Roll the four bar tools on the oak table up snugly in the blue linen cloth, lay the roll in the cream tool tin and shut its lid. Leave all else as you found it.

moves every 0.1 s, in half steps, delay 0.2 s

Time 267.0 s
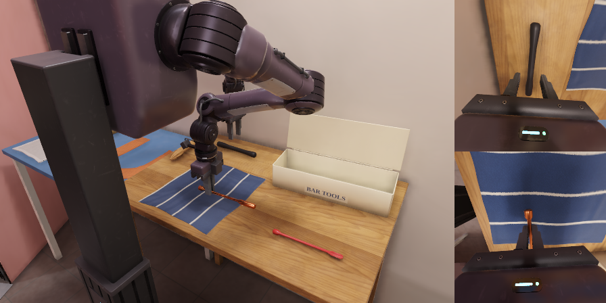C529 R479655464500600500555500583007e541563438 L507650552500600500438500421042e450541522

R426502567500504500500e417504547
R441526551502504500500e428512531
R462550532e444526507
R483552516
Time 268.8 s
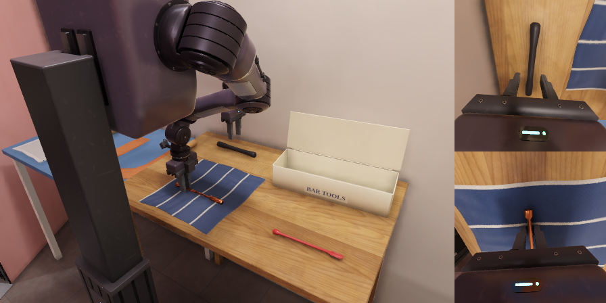C529 R460667483500600500559500581016e519569448 L507650552500600500438500421042e450541522

hold
R500496498
R501472496 L501514492
R503444492500500500510 L505536485500502500500
R521440471 L505552483
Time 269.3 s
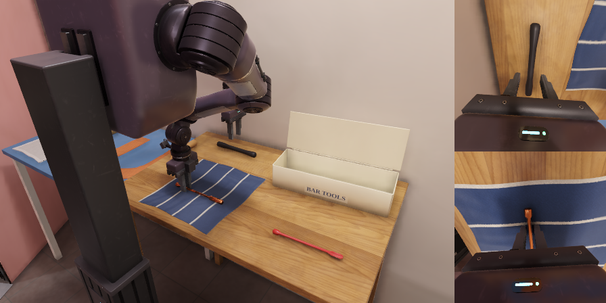C529 R460666483500600500559500581016e519569448 L507650552500600500438500421042e450541522

R544454442e566468490 L502558488502502500487
R557470424e578450492 L501548492
R562482417e578456480 L499532494500500498460
R562486415e575474461 L496516497500500498460
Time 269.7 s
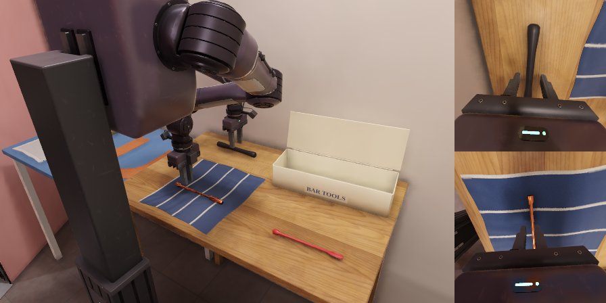C529 R466655475500600500559500581026e532561446 L508663550499600500437500422042e456552513

R560486416e573484449 L496504497500500500461
R560488414e570484442
R562488415 L495496493
R562488417
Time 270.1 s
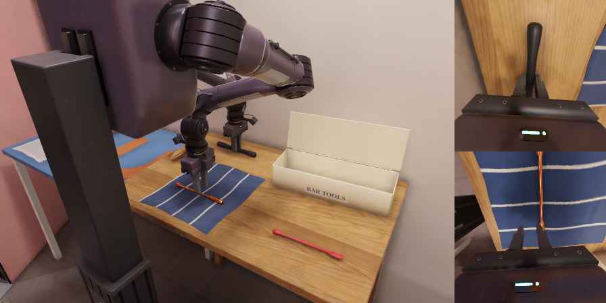C529 R480651457500600500559500581026e548556436 L508666550500600500437500422017e458555509

R560488416
R560486418e558468414
R560488418e556462406 L495494495
R552490429e543464408 L495478495
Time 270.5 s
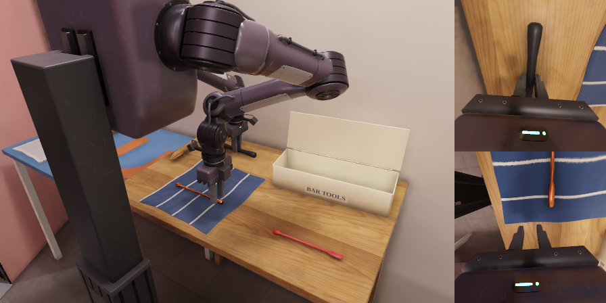C529 R492649440500600500559500581026e559553423 L508666550500600500437500422017e457555510

R540490442e531474408 L494456497
R522492465e517488434 L494446499
R504498486 L494450497
R498500500 L494466497500500500500
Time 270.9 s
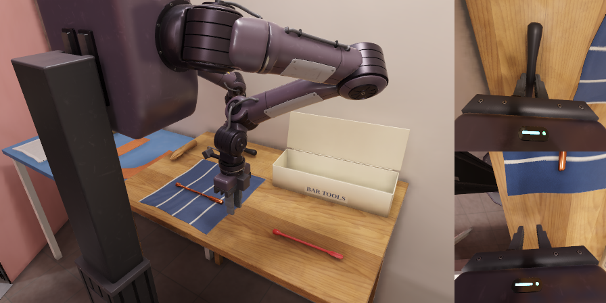C529 R504646424500600500559500581026e569546399 L508660550500600500437500422017e453548517

hold
hold
hold
hold
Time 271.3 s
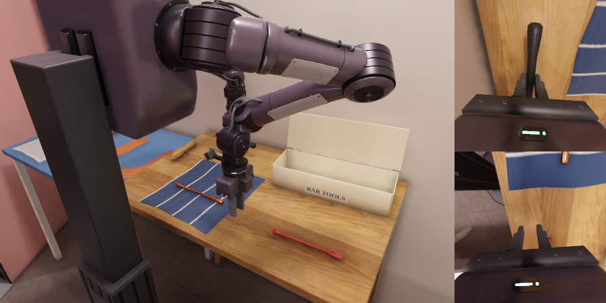C529 R505646423500600500559500581026e569546398 L508655550500600500437500422017e452545519

hold
L494496499
R496500501 L492498501
L494498501
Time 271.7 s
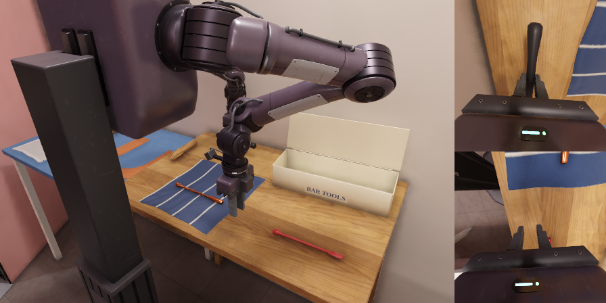C529 R505646423500600500559500581026e569546398 L508655549500600500437500422017e452545519

hold
hold
R526502490502500500505e505490446 L482498471
R559504483500498500500e512476401 L467498440500498500500
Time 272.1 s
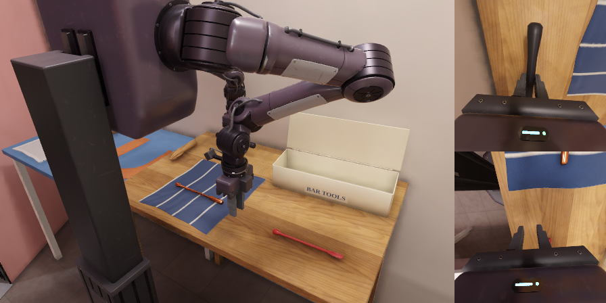C529 R505647424500600500559500581026e569546399 L508655550500600500437500422017e451545520

R579506476e506466388 L460496419
R587508474500496500500e494464384 L456496410e457486528
R593508474 L454496410
R595508475500498498500 L454498410500498500500
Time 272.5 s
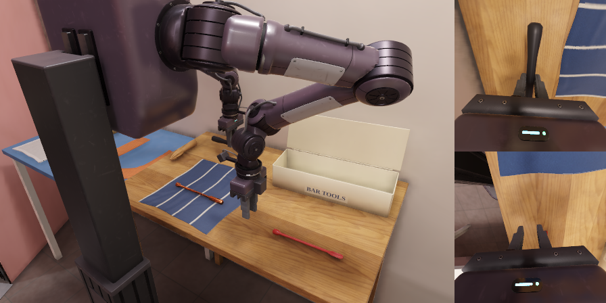C529 R516648421500600500558500581031e570542382 L502655539500600501438500422017e442542526

R595508477502496498500 L456500408
R591506478 L456500410498498500500
R578504480500498500500 L454498410e485504504
R559504485 L454498410e489504502
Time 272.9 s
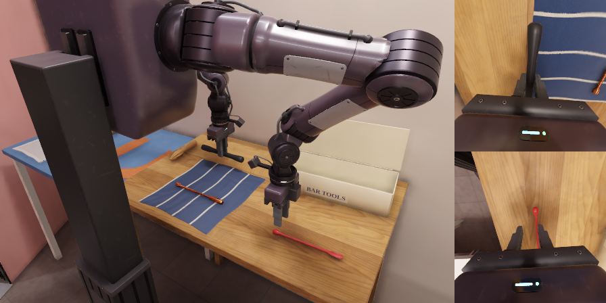C529 R540650414500600501556500583031e565533358 L491655517500600501439501421017e432542530

R532502491 L454498410500498500500e494512499
L454500410e499518496
L452500409e503520494
L453498411e508522491
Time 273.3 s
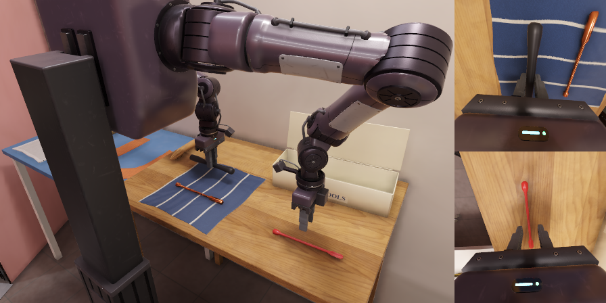C529 R551651411500600500555500583031e564532355 L483655499500600501440501420017e430543531

L454498410500498500500e514524488
L457504414e519530483
L468528434e517538480
L480550460498500502500e511540480
